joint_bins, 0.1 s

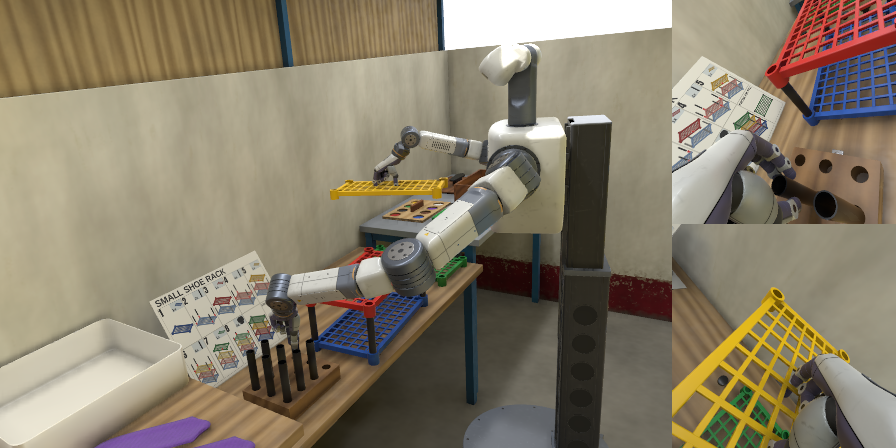R joints 32 71 -19 102 66 -72 17, 550 -450 352, 0 1 -100, 100 2 0, 34, tips 15 11 124, 15 75 125, 6 45 63, -10 43 56, -22 42 51. L joints 55 47 -63 55 107 -60 -71, 623 357 140, 0 0 -100, -48 88 0, 17, tips 15 -28 125, 24 -61 126, 6 -59 126, -10 -40 66, -21 -39 60. Torso joints 707. Base. Camera 50 1474 848, 33 -89 -30, -94 -32 -10

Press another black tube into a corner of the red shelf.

128 128 128 128 128 128 128 51 128 128 128 128 128 128 128 128 128 128 128 128 128 128 128 132 133 129 137 126 125 136 0 129 121 126 128 130 127 128 130 127 128 128 127 129 128 127 128 128 128 128
